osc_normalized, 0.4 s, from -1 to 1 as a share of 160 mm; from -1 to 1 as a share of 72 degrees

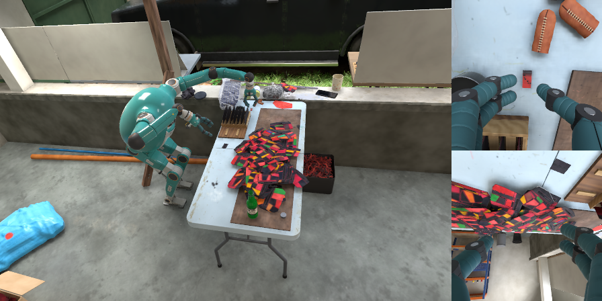R 526 -226 231, 68 19 -71, -27 96 0, 85, tips 0 -52 146, 12 50 147, -12 50 147. L 671 342 46, 1 0 -100, 100 3 1, 25, tips 0 21 146, 12 -20 146, -12 -20 146. Base. Camera 1077 -1576 1312, -25 71 -66, 97 23 -11

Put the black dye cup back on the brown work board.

[0.000, 0.000, 0.000, 0.000, 0.000, 0.000, -0.36, 0.000, 0.000, 0.000, 0.000, 0.000, 0.000, 0.000, 0.000, 0.000, -0.139, -0.027, 0.438, 0.001, 0.001, 0.061, -0.04, 0.000, 0.134, 0.000, 0.000, -0.130, 0.001, 0.000, -0.130, 0.001, 0.000, 0.000, 0.000]
